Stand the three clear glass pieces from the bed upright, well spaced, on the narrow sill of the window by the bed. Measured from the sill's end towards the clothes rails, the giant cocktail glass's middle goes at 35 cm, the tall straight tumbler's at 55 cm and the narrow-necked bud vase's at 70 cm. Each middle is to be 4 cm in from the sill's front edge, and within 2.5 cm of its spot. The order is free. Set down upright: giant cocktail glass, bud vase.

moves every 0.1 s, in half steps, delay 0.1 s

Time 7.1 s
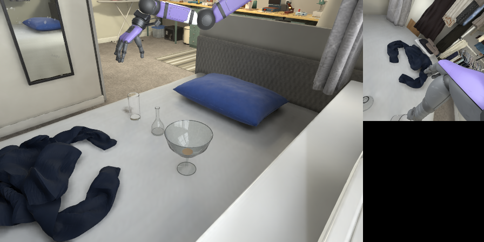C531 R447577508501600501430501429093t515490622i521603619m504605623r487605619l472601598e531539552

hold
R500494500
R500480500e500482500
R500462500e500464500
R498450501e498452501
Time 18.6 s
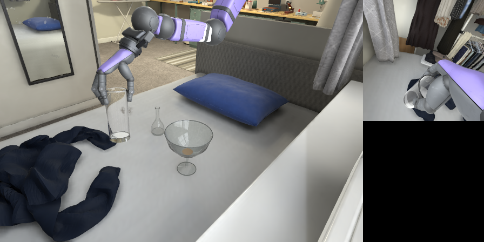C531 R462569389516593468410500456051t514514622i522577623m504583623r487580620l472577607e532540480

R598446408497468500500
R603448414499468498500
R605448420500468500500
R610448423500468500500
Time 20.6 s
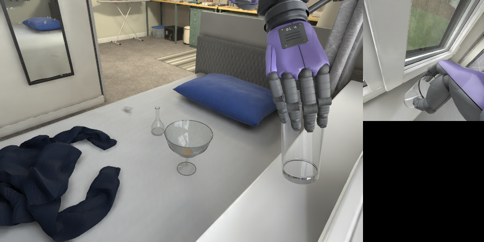C531 R553543329535593491475500403051t514514622i522577623m504583623r487580620l472577607e550505440

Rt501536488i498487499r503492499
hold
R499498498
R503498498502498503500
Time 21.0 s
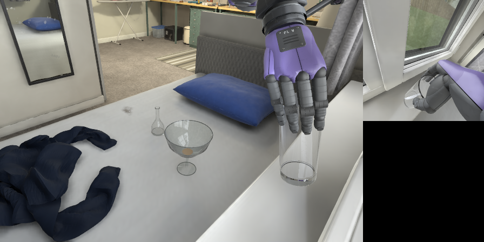C531 R553543329535593491475500403051t514514622i521577623m503583623r488581620l472577607e550506440

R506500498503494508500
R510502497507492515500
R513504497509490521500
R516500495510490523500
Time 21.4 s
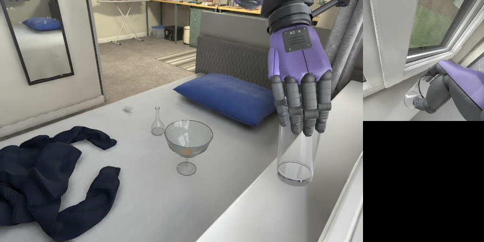C531 R554544329526596496480502402051t514514622i521577623m503583623r488581620l472577607e553504439

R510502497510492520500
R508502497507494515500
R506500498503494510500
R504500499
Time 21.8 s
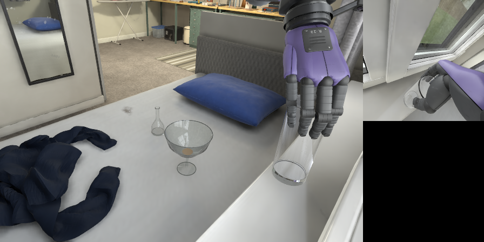C531 R556545329516599502485505401051t514514622i521577623m503583623r488581620l472577607e557502437

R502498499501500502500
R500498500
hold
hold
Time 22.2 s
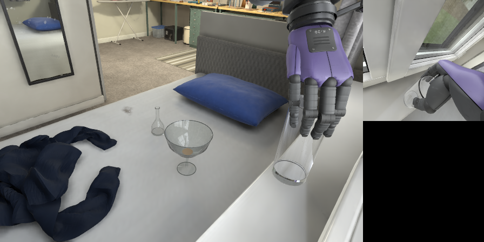C531 R556545329515599503485505401051t514514622i521577623m503583623r488581620l472577607e558501437

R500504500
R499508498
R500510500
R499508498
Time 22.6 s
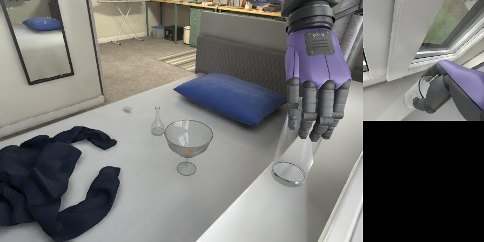C531 R556546329515599503485505401051t514514622i521577623m503583623r488581620l472577607e558502437

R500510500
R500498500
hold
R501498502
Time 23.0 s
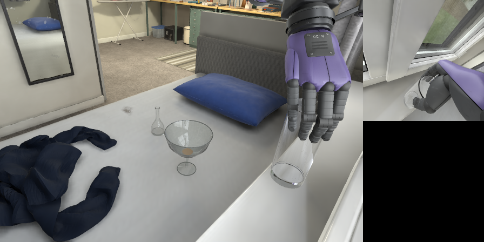C531 R556546328515599503485505401051t515514622i521577623m503583623r488581620l472577607e558502437

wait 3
R500500500t500530492i499489499m501485498r501494499
Rt500512498i499496499m501494499r500498500
Rt500499500i500501500m500501500r500501500l500501500
Rt500498500i500502500m500502500r500502500l500502500
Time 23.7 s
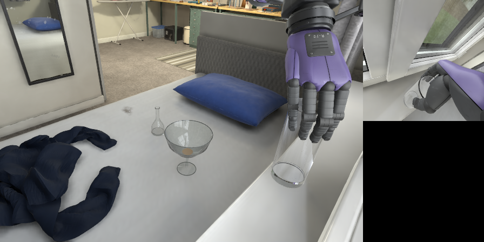C531 R556546329515599503485505401053t515513623i521578623m504584623r487581620l472577607e558502437

Rt500497500i500503500m500503500r501503500l500504499
Rt500496500i500504500m500504500r501504500l500505499
Rt500490499i500510500m500510500r500510500l501509498
Rt500486499i500516498m500515500r500512500l500516494
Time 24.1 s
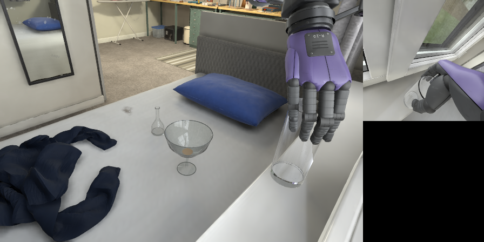C531 R556546329515599503485505401065t515507623i521585623m503590623r488587620l472583606e558502437

Rt500490499m500510499r500510500
Rm501502500
R500498500
R497486500t500501500m500498500
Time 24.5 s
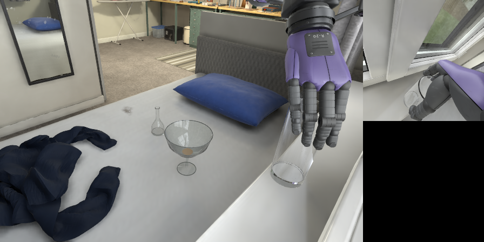C531 R556546329515599503485505401085t515497622i521597621m504598623r488597620l472596601e558502437

R494470499
R489448498
R488438497
R488442497
